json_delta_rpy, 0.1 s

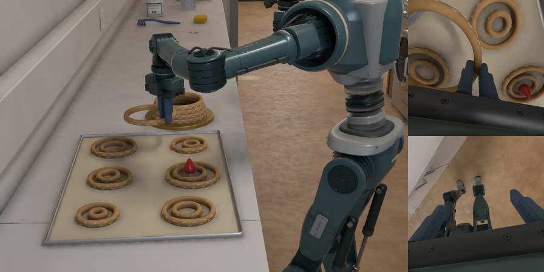R 314 -161 222, 0 0 -100, 0 -100 0, 110. L 427 350 107, 0 1 -100, -99 13 0, 11. Base. Camera -583 1612 689, 53 -76 -37, -82 -57 -1

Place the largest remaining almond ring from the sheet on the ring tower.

{"left": {"position": {"x": 9.0, "y": -21.3, "z": 1.2}, "rotation": {"roll": -0.3, "pitch": -0.2, "yaw": -3.7}, "grip": 0.08}}
